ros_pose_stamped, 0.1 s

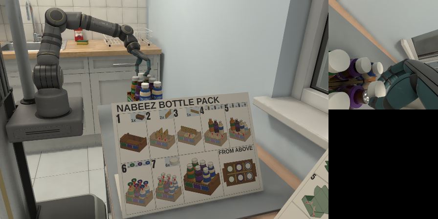R 462 69 202, -18 -33 -93, 78 -62 7, 27, tips 13 17 105, 18 58 105, 3 57 105. Base. Camera 240 -1138 540, 25 89 -39, 97 -26 2
pose: {position: {x: 0.4619, y: 0.0693, z: 0.2022}, orientation: {x: 0.888, y: 0.420, z: -0.152, w: 0.112}}
gripper: {position: 0.0275}
thumb: {thumb_x: 0.0129, thumb_y: 0.0171, thumb_z: 0.1045}
index: {index_x: 0.0185, index_y: 0.0576, index_z: 0.1053}
middle: {middle_x: 0.0033, middle_y: 0.0566, middle_z: 0.1052}
base: {forward: 0.0000, left: 0.0000, turn_left: 0.000}

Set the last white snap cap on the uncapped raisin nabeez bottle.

pose: {position: {x: 0.4549, y: 0.0671, z: 0.1940}, orientation: {x: 0.896, y: 0.400, z: -0.157, w: 0.111}}
gripper: {position: 0.0128}
thumb: {thumb_x: 0.0139, thumb_y: 0.0311, thumb_z: 0.1015}
index: {index_x: 0.0175, index_y: 0.0486, index_z: 0.1033}
middle: {middle_x: 0.0033, middle_y: 0.0516, middle_z: 0.1042}
